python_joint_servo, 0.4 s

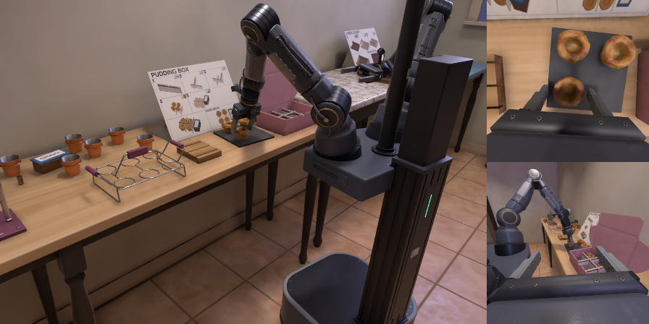R joints 56 19 14 117 49 90 29, 338 -231 247, 19 98 -7, 98 -18 11, 110. L joints 30 31 28 117 -70 33 52, 463 261 55, 29 2 -96, 5 -100 0, 76. Torso joints 556. Base. Camera -699 1095 598, 73 -53 -44, -58 -82 3
right.servo_j([0.978, 0.325, 0.244, 2.040, 0.854, 1.576, 0.504])
right.gripper.move(0.110)
left.servo_j([0.522, 0.548, 0.481, 2.034, -1.221, 0.583, 0.902])
left.gripper.move(0.076)
torso.move(0.556)
base.move(0.000, 0.000, 0.000)

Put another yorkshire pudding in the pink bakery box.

left.gripper.move(0.048)
